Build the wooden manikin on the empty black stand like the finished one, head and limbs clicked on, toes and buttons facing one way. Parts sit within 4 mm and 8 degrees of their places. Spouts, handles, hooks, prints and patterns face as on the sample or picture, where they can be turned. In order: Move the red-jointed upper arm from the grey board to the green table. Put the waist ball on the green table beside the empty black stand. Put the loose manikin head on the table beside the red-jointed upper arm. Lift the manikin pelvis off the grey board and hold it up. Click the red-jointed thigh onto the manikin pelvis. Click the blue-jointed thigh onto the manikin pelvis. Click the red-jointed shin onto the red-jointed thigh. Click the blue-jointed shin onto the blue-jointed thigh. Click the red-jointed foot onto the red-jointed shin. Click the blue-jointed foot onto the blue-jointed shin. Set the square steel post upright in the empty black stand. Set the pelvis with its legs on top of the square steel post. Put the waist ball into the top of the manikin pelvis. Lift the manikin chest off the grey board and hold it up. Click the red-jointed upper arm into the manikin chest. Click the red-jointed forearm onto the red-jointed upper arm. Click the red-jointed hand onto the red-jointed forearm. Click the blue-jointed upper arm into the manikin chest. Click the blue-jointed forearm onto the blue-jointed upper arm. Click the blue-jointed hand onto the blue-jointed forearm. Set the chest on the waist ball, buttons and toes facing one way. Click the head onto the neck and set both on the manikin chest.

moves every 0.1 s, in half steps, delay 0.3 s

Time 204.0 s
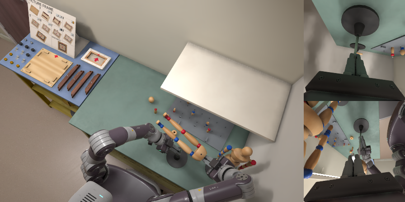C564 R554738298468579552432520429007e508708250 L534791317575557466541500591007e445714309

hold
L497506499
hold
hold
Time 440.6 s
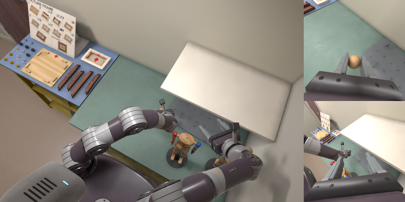C564 R554700323470557576593500537068e509648255 L505778374489575565599504512036e473679320

L447426452493522492500
L468424456493526488500
L492426463496530486500
L513430470500534484500
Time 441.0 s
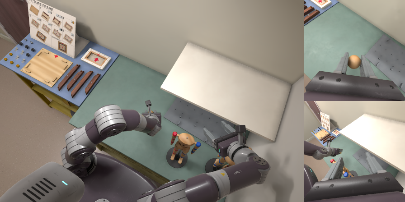C564 R555700322470557576593500537068e510648255 L493766365498578562600502501036e461665315

Re500502500 L532432475502534483500e439462475
L544434480503536482500e448474477
L551434480503536482500e451484480
L554434481505536481500e455490482
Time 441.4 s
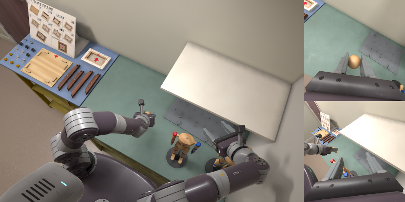C564 R555700321470557576593500537068e510648255 L492751358520578559597491479036e442654307

L554434481506534483500e466490485
L554434478507536484500e470494487
Re500496500 L555432475510536485500e472496488
L556434473510536485500e478498490
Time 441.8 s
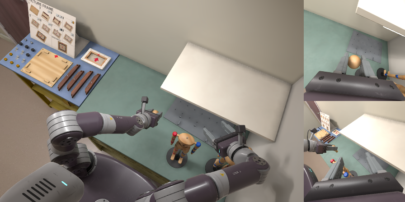C564 R555699321470557576593500537068e510649255 L503738354544572554587481455036e432649303

L552436470509536488500e482498492
L550436467509538488500e483498494
L547436466510538490500e486500496
Re500500500 L542442464511536491500e485510495
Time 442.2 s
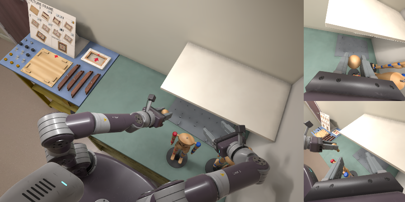C564 R555700321470557576593500537068e510649255 L515724348563564545571477433036e426648301

Re500498500 L540442461512536493500e485514495
Re500496500 L536446459512538493500e491512496
L531452457511538496500
L528456456512538497500
